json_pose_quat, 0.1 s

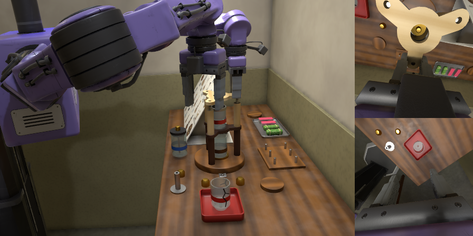R 422 -259 312, 0 0 -100, 67 -75 0, 68. L 618 -38 248, 0 0 -100, 31 95 0, 29. Camera 173 -906 541, 25 90 -36, 95 -29 -7
{"right": {"position": [0.422, -0.259, 0.312], "rotation": [0.002, -0.934, -0.357, 0.000], "gripper": 0.068}, "left": {"position": [0.618, -0.038, 0.248], "rotation": [0.001, -0.157, -0.988, 0.000], "gripper": 0.029}}

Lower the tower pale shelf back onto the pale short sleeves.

{"right": {"rotation": [0.002, -0.934, -0.357, 0.001]}, "left": {"position": [0.618, -0.038, 0.242], "rotation": [0.000, -0.157, -0.988, 0.000], "gripper": 0.015}}
